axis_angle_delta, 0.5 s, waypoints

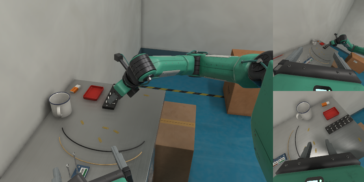R 563 -387 146, 50 -30 -81, -52 -85 0, 49. L 567 80 329, 36 -91 -19, -91 -39 12, 110. Camera 458 423 759, 2 -81 -59, -100 -3 0

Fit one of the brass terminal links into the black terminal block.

right position: 0.0 5.5 -8.0; rotation: 0.53 0.74 -0.41 10.0
left position: 0.0 0.0 0.0; rotation: -0.53 -0.73 -0.43 0.1
